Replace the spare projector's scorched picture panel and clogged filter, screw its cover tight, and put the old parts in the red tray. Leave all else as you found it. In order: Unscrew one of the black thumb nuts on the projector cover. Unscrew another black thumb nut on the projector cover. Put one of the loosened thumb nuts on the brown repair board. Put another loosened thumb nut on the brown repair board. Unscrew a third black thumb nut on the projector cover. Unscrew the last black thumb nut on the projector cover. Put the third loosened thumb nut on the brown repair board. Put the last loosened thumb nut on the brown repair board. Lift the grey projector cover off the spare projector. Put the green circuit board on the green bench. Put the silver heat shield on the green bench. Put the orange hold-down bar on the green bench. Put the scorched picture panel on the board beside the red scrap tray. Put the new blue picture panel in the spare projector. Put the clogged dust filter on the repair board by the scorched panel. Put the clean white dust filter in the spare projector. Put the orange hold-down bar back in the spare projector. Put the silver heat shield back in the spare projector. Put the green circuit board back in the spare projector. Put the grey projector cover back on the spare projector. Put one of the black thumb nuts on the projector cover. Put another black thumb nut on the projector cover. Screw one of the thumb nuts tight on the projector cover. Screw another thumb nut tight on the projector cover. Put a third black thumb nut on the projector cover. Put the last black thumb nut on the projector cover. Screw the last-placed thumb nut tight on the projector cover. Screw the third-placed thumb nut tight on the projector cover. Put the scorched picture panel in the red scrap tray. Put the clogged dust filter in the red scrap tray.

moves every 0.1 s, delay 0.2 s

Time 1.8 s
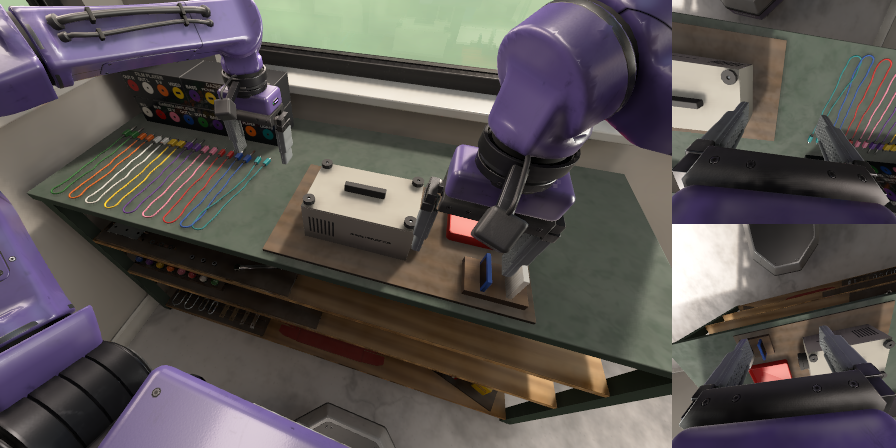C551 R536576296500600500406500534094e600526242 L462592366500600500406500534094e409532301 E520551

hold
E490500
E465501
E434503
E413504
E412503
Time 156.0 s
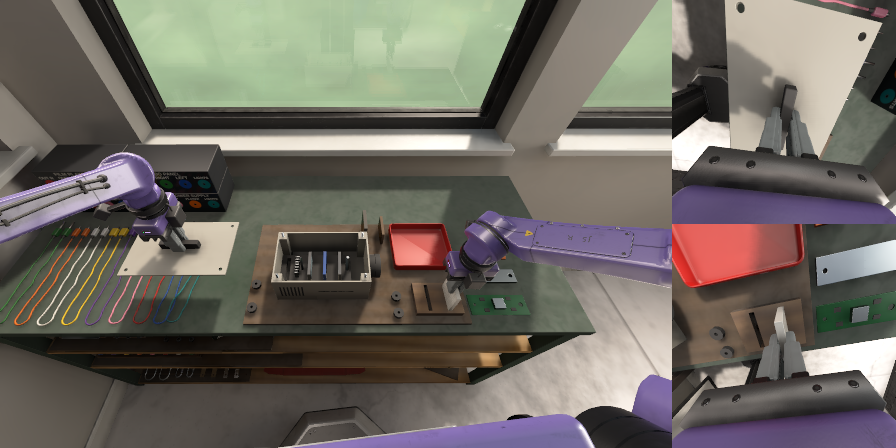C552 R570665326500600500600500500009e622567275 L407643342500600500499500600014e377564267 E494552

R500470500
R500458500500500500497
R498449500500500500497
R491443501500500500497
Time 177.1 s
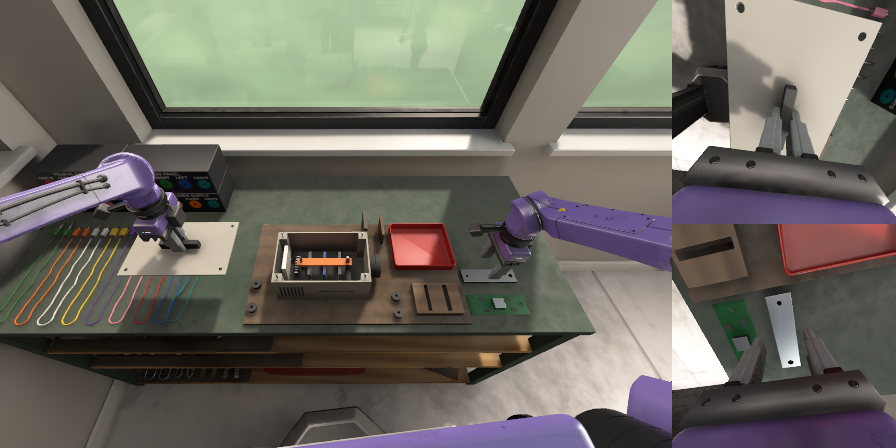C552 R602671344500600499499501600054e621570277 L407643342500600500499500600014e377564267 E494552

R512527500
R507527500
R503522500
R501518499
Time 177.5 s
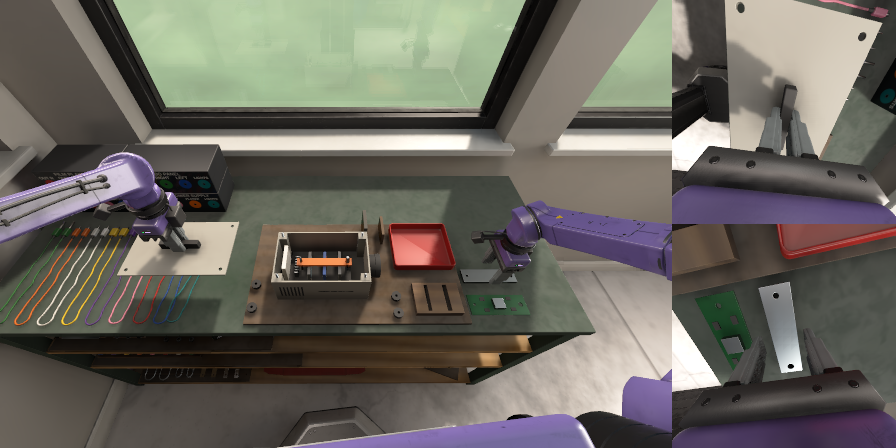C552 R605680344500600499500501600054e620573280 L407643342500600500499500600014e377564267 E494552

hold
R500505499
hold
hold
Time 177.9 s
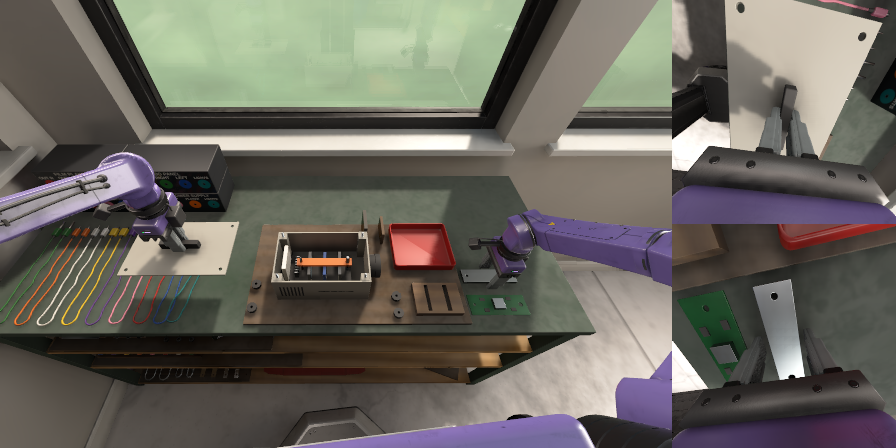C552 R606685344500600499500501600054e619575282 L407643342500600500499500600014e377564267 E494552

hold
R500500500500500500480
hold
hold
hold
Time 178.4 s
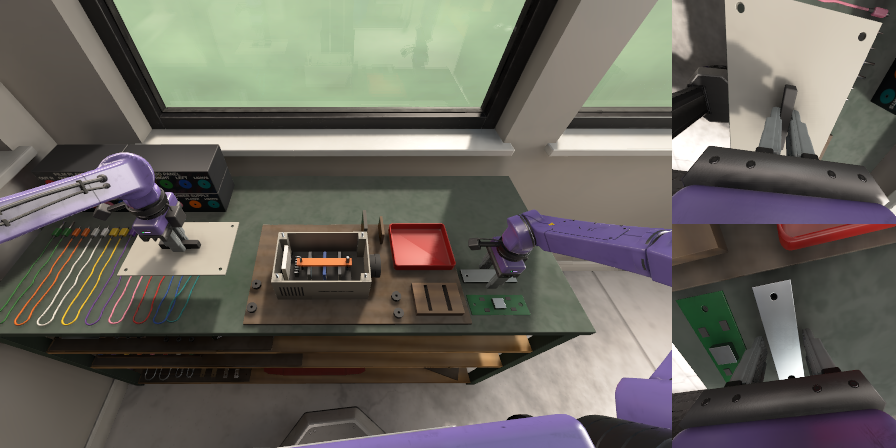C552 R605685344500600500500500600039e619575282 L407643342500600500499500600014e377564267 E494552

R500496500500500500494
R500489500
R500476500
R500460500
R499446499
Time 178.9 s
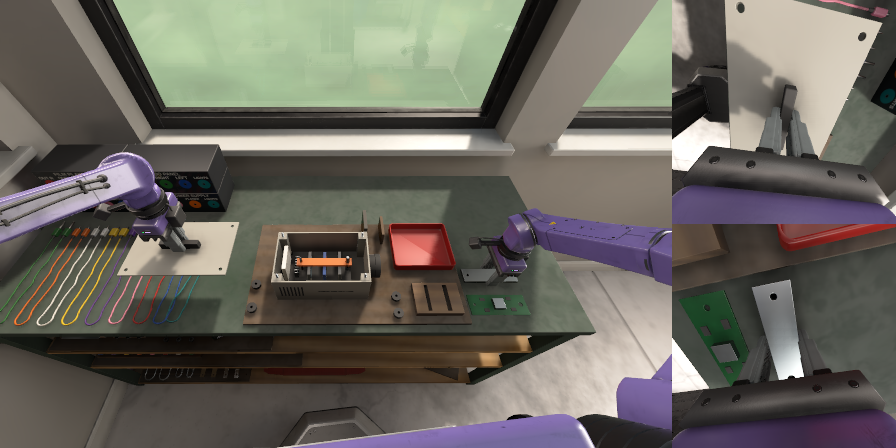C552 R605682344500600500500500600039e619573280 L407643342500600500499500600014e377564267 E494552

R496437499
R487437500500500500500
R473442500
R457454500
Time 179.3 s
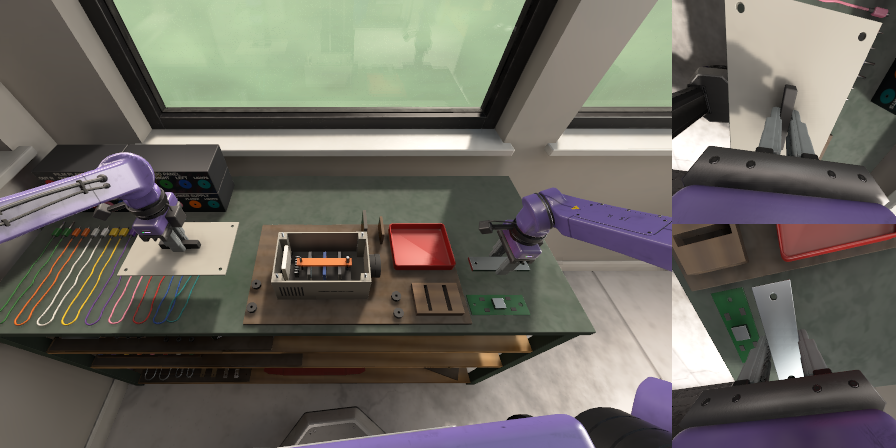C552 R604662344500600500500500600039e624568272 L407643342500600500499500600014e377564267 E494552

R444470500
R435484500
R431493500
R430498500
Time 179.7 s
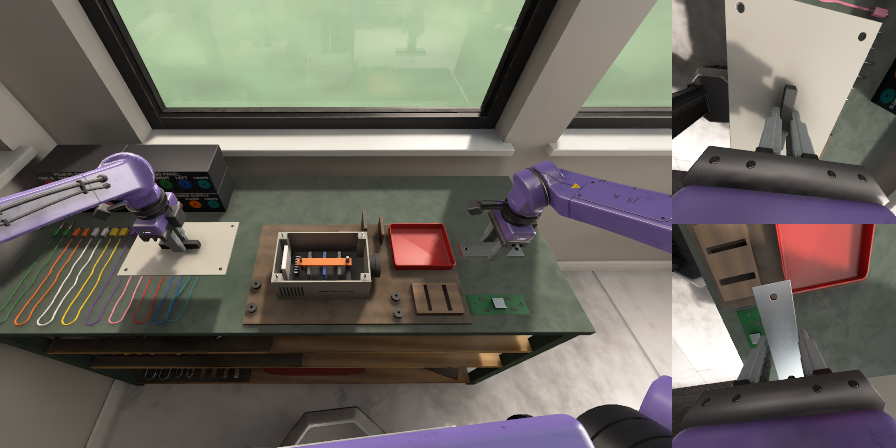C552 R587650344501600500500500600039e621563275 L407643342500600500499500600014e377564267 E494552

R430500500
R430501500
R430500500
R430500500
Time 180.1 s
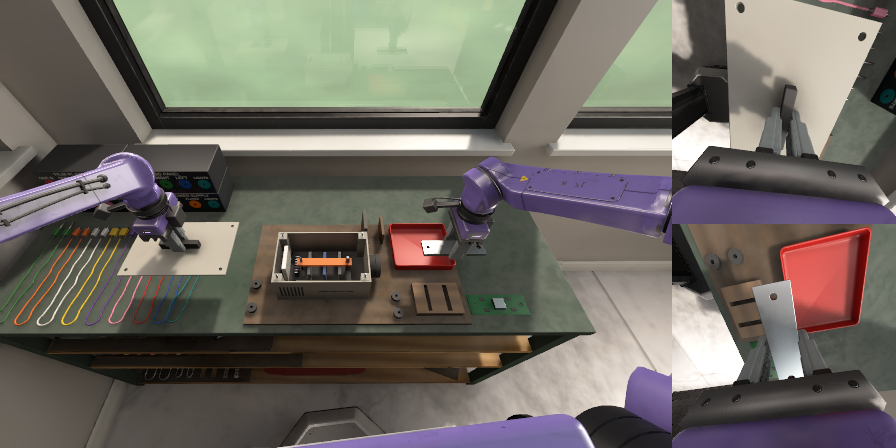C552 R563649344501600500500500600039e612558286 L407643342500600500499500600014e377564267 E494552

R430500500
R429501500
R429501500
R429500500
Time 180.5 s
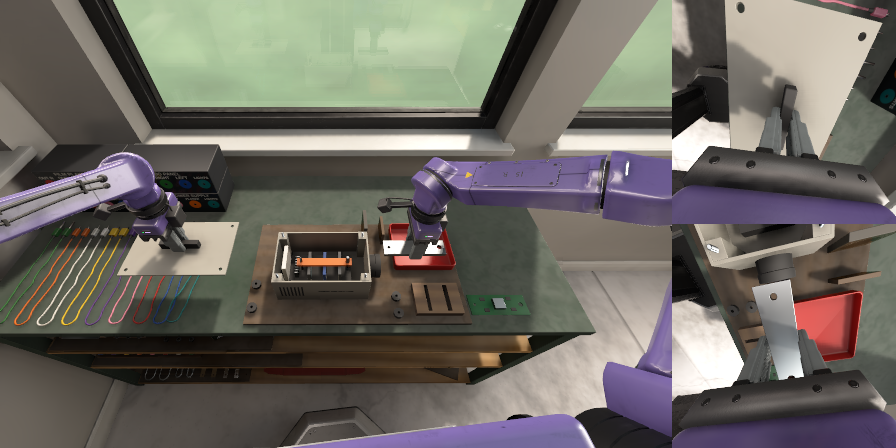C552 R540650344501600500500500600039e598557298 L407643342500600500499500600014e377564267 E494552

R430500501
R430500501
R430500500
R432502500
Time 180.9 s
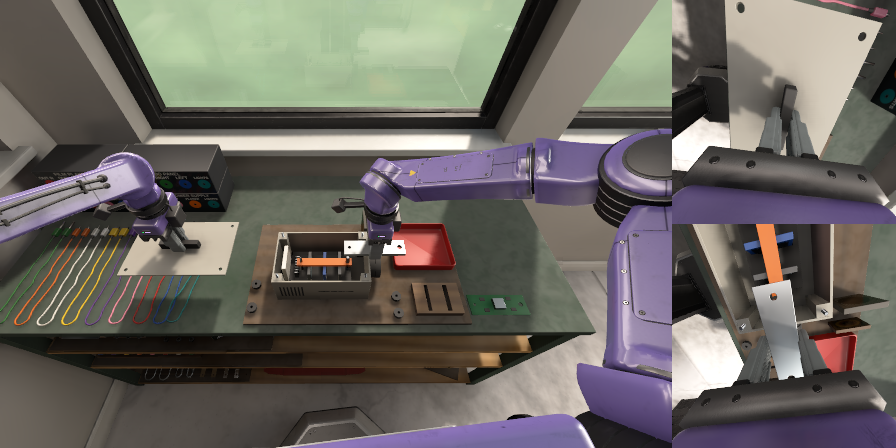C552 R516650344501600500500500600039e580558307 L407643342500600500499500600014e377564267 E494552

R437506500
R451511500
R470515501
R487514501
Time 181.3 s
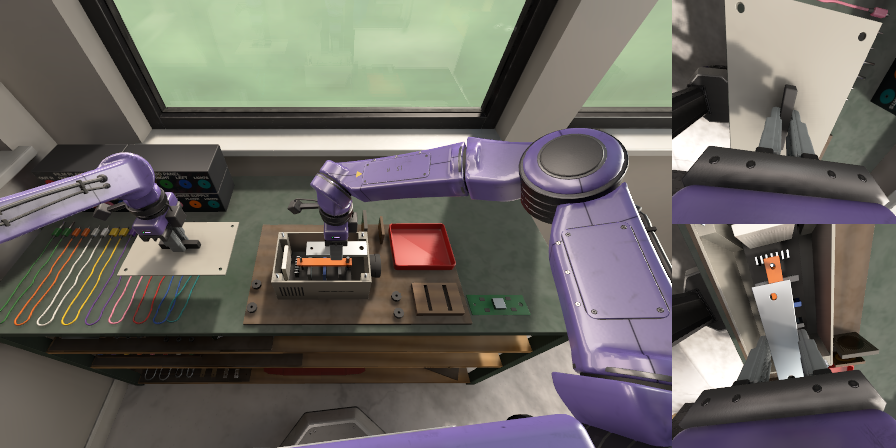C552 R494652344501600499500501600039e563562311 L407643342500600500499500600014e377564267 E494552

R496509501
hold
hold
hold
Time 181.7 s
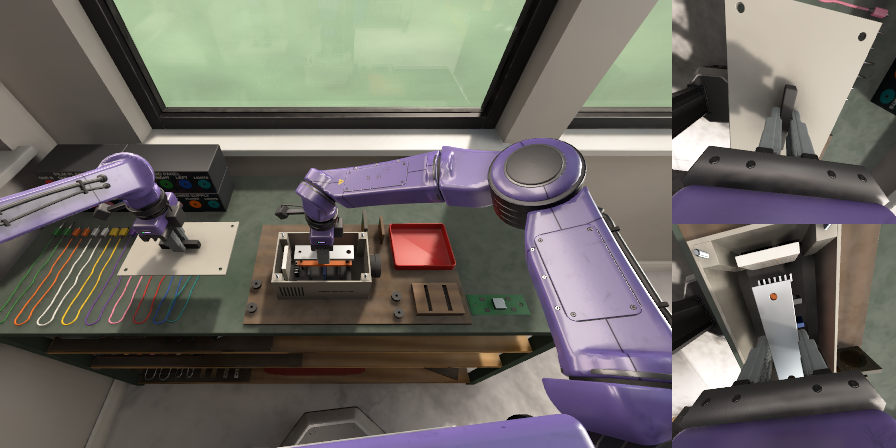C552 R490656344500600500500500600039e559565312 L407643342500600500499500600014e377564267 E494552

hold
hold
hold
R501504500
R501509500
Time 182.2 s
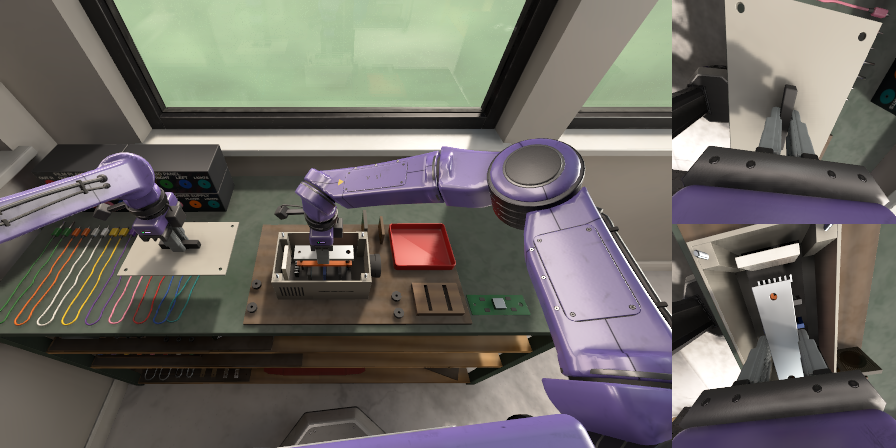C552 R490656344500600500500500600039e559565312 L407643342500600500499500600014e377564267 E494552

R500513499
R500513500
R500514499
R501514499
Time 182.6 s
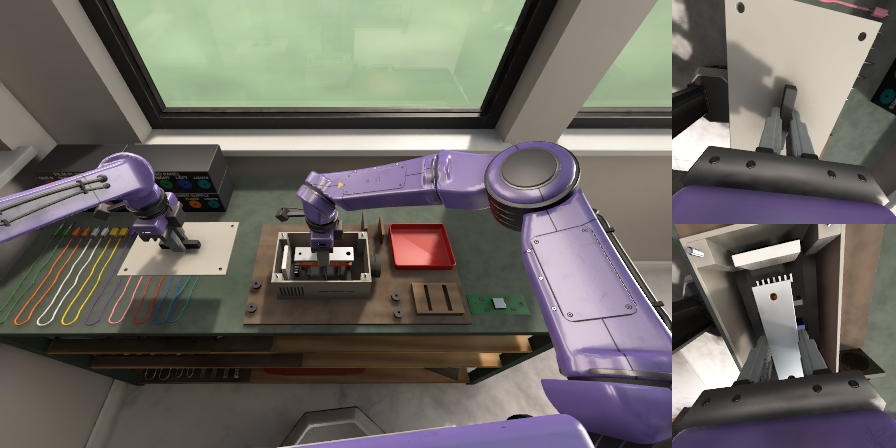C552 R490659345500600500500500600039e558567312 L407643342500600500499500600014e377564267 E494552

R501513499
R501511500
R500507500
hold
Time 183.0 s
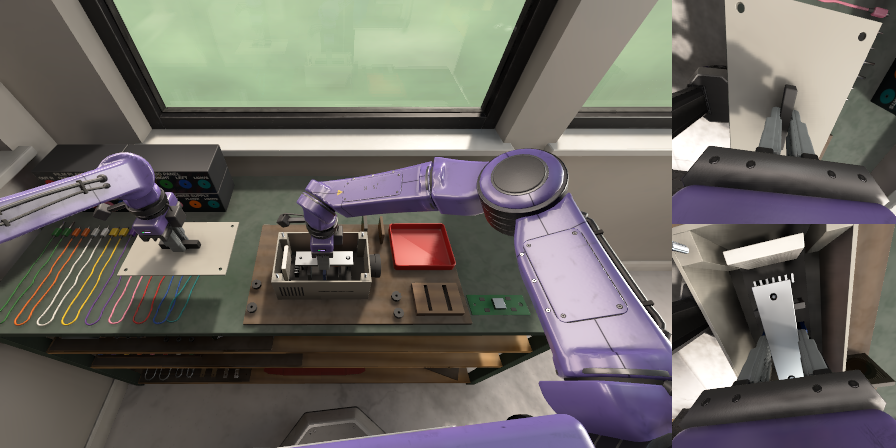C552 R491664344500600500500500600039e558570312 L407643342500600500499500600014e377564267 E494552

hold
hold
R500500500500500500515
hold
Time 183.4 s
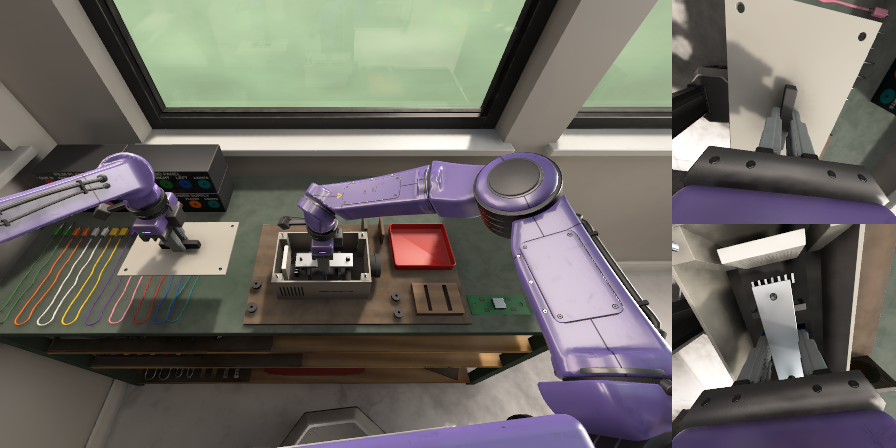C552 R491665345500600500500500600039e557570313 L407643342500600500499500600014e377564267 E494552

hold
hold
R501497499
R501491499
R500478500
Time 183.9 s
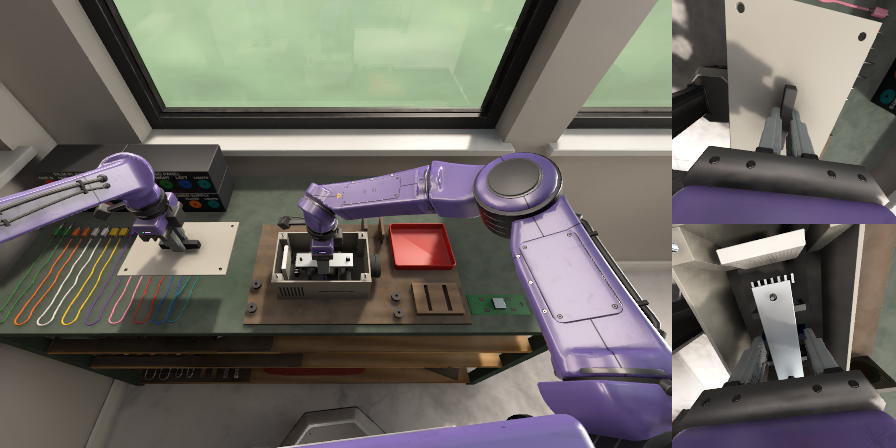C552 R491665344500600500500500600054e557570312 L407643342500600500499500600014e377564267 E494552

R500462500
R511459498
R530467494
R548481490500500500497
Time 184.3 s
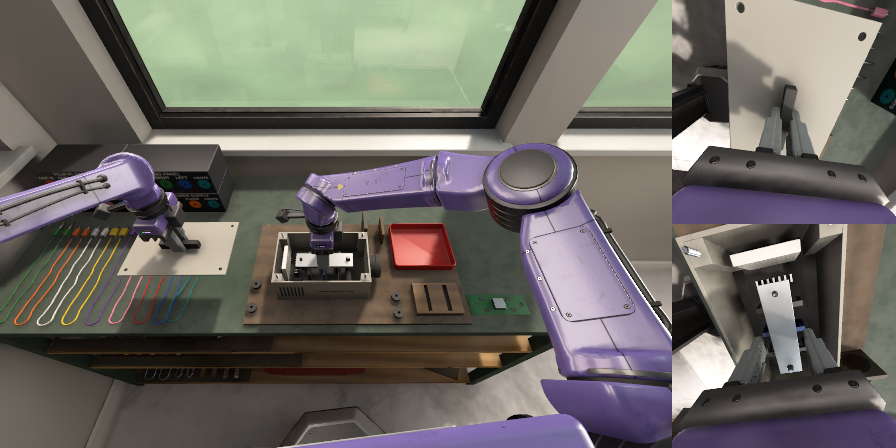C552 R491655344500600500500500600054e560564312 L407643342500600500499500600014e377564267 E494552

R561492488
R566499487
R567503486
R566504486499500500497
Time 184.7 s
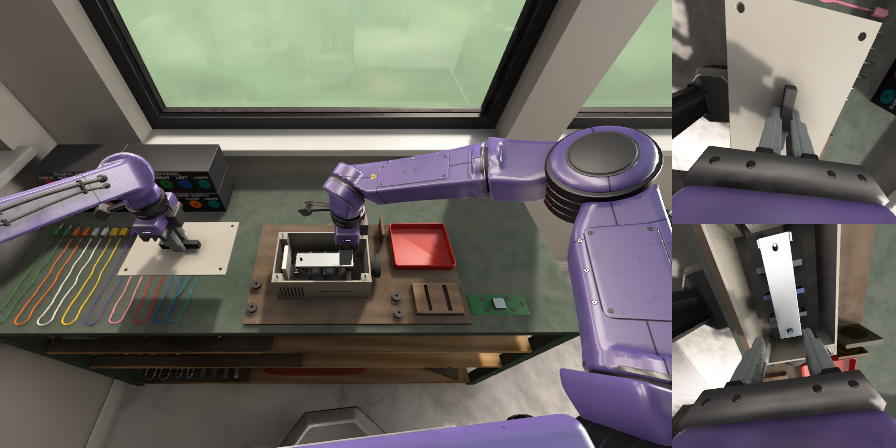C552 R509650341500600501500499600051e578558308 L407643342500600500499500600014e377564267 E494552

R566504486
R567504486
R568504486
R568504486499500499496
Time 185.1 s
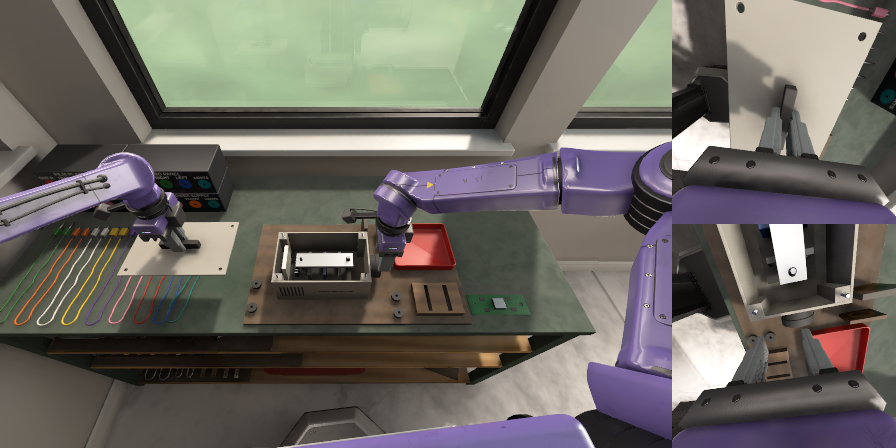C552 R532651337499600500500500600048e597557299 L407643342500600500499500600014e377564267 E494552

R568504486
R567504486
R567506486
R566509486
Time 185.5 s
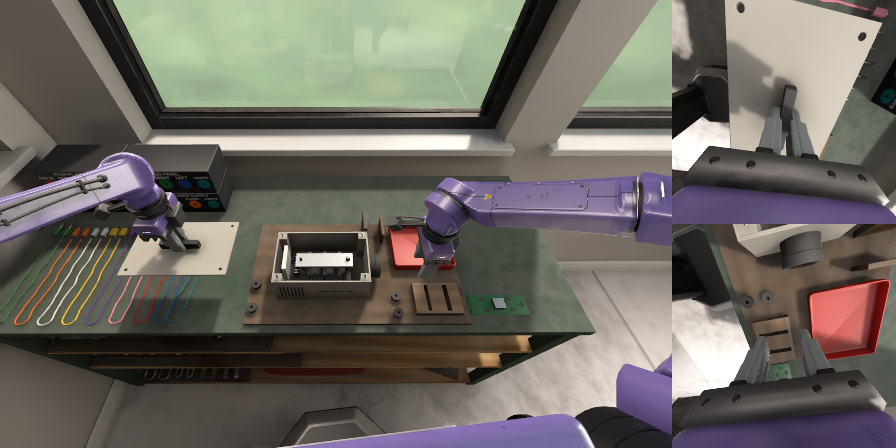C552 R555652332499600500500500600044e613559285 L407643342500600500499500600014e377564267 E494552

R566514486
R564520487500500499497
R563526487
R559530488
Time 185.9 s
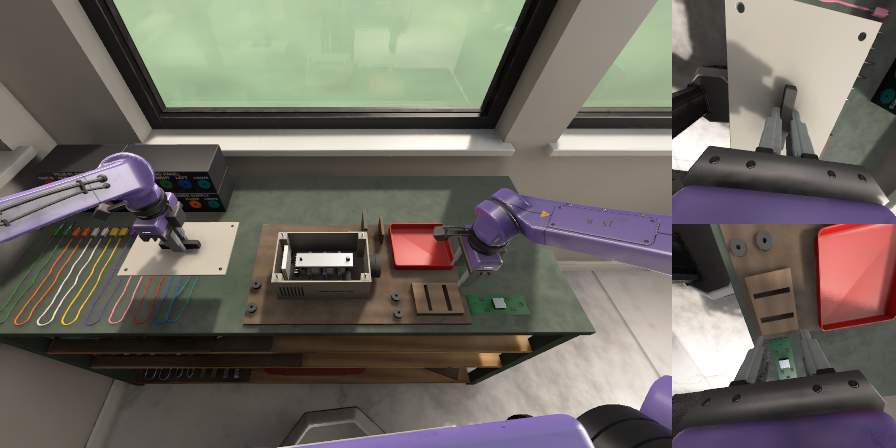C552 R577656328499600500500500600041e625567268 L407643342500600500499500600014e377564267 E494552

R553532488
R543529490
R532523492
R520515495
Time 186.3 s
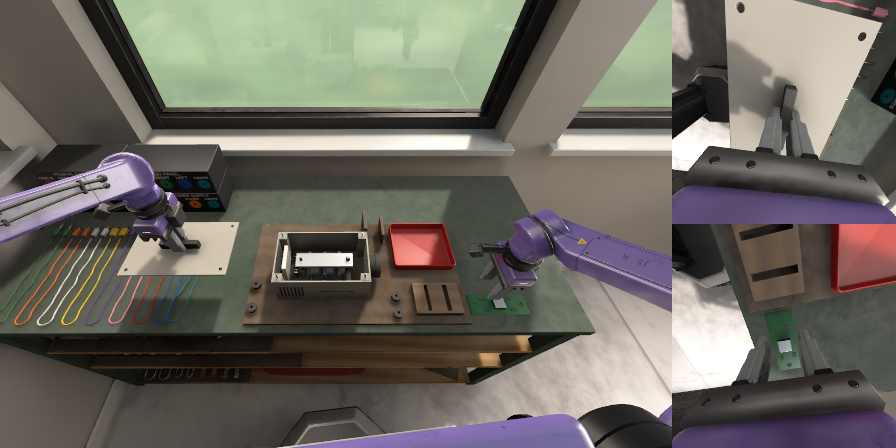C552 R595666324499600500500500600041e630580254 L407643342500600500499500600014e377564267 E494552

R511507498
hold
hold
hold
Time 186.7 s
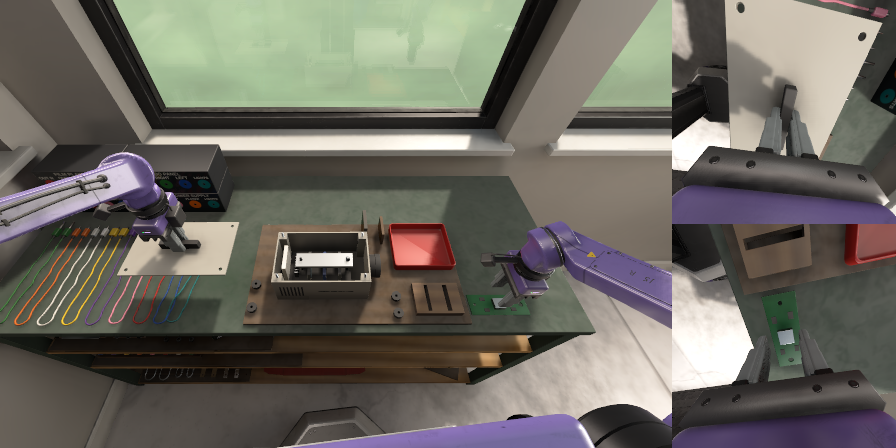C552 R601669323500600500500500600041e631583251 L407643342500600500499500600014e377564267 E494552

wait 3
R502504500
R506510499
R511518499
R514524499
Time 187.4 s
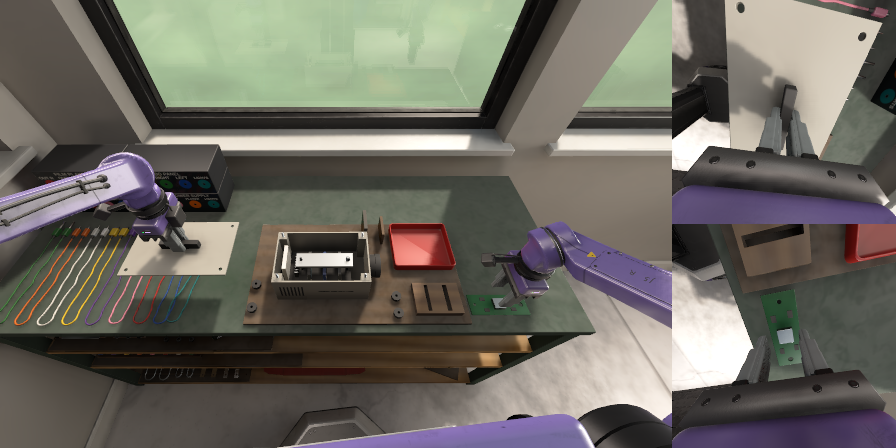C552 R601670323500600500500500600041e631582252 L407643342500600500499500600014e377564267 E494552

R512527500
R508527500
R503523500
R500517500
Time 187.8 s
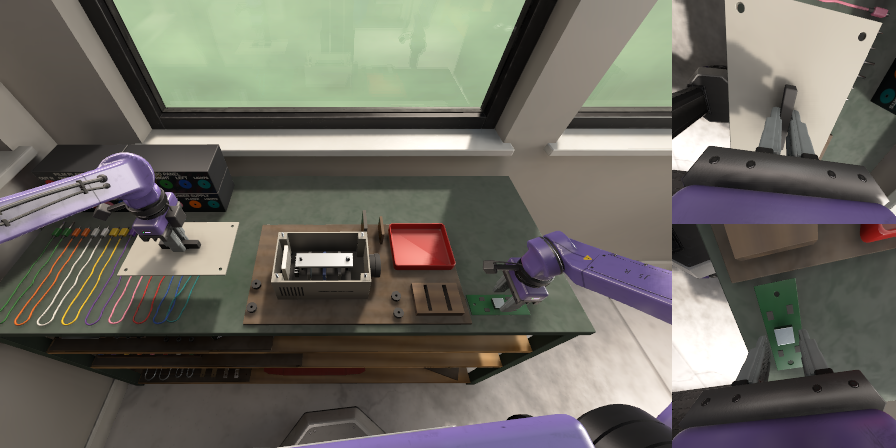C552 R605679323500600500500500600041e629576259 L407643342500600500499500600014e377564267 E494552

R500510500
R500505500
hold
hold
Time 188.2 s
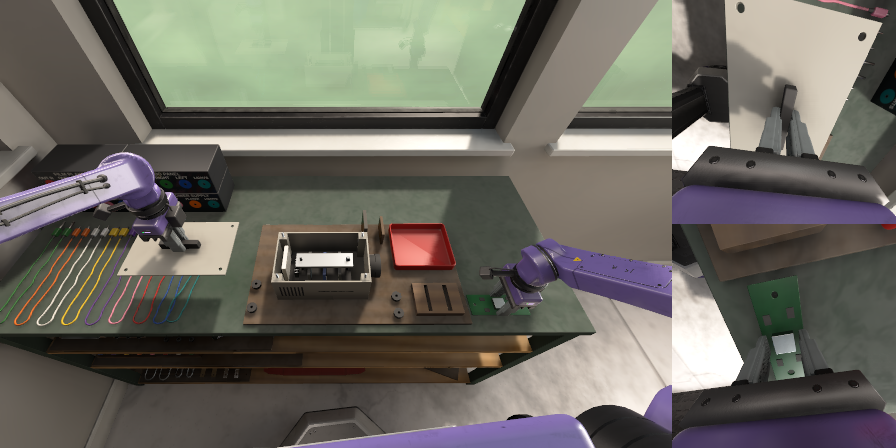C552 R606684323500600500500500600041e628574264 L407643342500600500499500600014e377564267 E494552

hold
R500500500500500500481
hold
hold
hold
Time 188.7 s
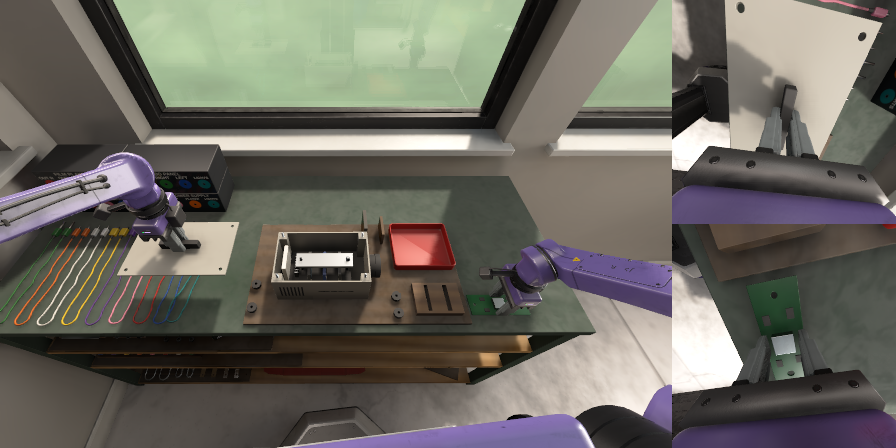C552 R606684323500600500500500600027e628574264 L407643342500600500499500600014e377564267 E494552

R501496499500500500494
R501491499
R501479500
R500466499e509531459
R497452500e507545452
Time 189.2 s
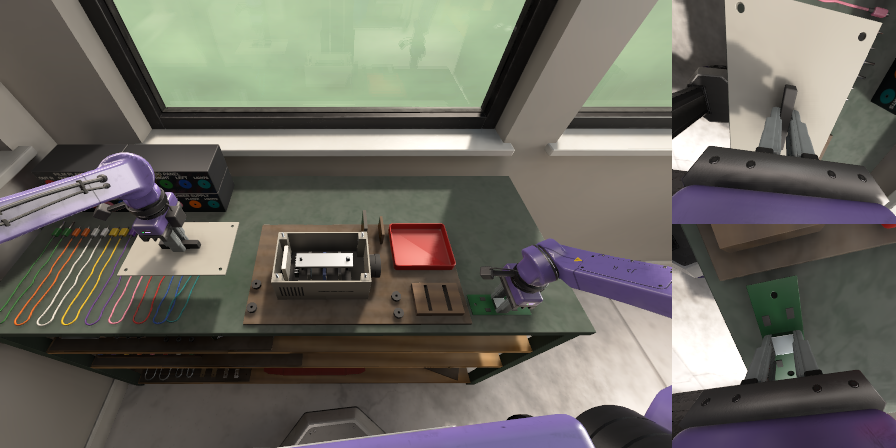C552 R606682323500600500500500600027e629575260 L407643342500600500499500600014e377564267 E494552

R496443500e503541458
R491440501e500523477
R480442503
R465452506
